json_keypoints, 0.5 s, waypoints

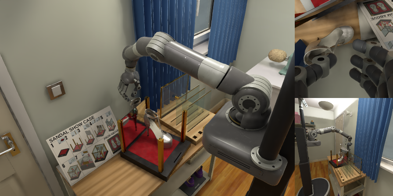R 778 -74 1017, 7 10 -99, 35 93 12, 24, tips 0 -25 176, 30 23 178, 0 22 178, -30 22 178. Base. Camera -90 733 1814, 54 -61 -57, -77 -64 -4
{"arm": {"points": [768.8, -86.1, 1136.0, 769.9, -93.8, 1014.3, 785.3, -53.4, 1019.7], "thumb": [0.0, -24.7, 175.6], "index": [30.3, 22.6, 177.9], "middle": [0.0, 22.2, 178.1], "ring": [-30.3, 22.5, 177.8]}, "base": [0.0, 0.0, 0.000]}

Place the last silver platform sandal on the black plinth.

{"arm": {"points": [799.2, -109.2, 1092.3, 803.9, -127.3, 971.8, 808.7, -83.7, 973.4], "thumb": [0.0, -24.4, 175.4], "index": [30.3, 23.1, 177.8], "middle": [0.0, 22.7, 178.0], "ring": [-30.3, 22.3, 177.8]}, "base": [0.1, 0.0, 0.000]}
